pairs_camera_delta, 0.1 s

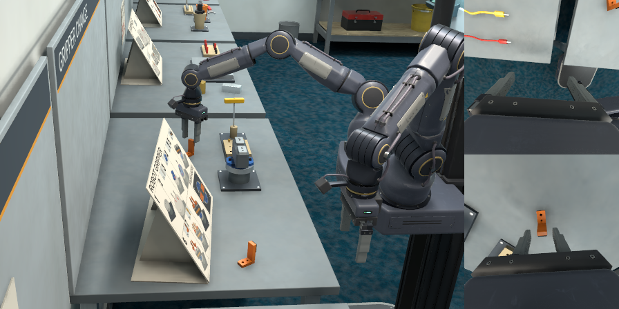R -145 -63 2070, -5 90 43, -78 -30 54, 44. L 263 188 1282, -5 90 43, -11 -44 89, 110. Base. Camera 921, 5 -90 -43

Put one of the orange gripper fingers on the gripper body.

R: position x=-2 y=+25 z=+12 rotation rx=+0.0 ry=+0.0 rz=+0.1 | base forward=+0 left=+0 turn_left=+0.0
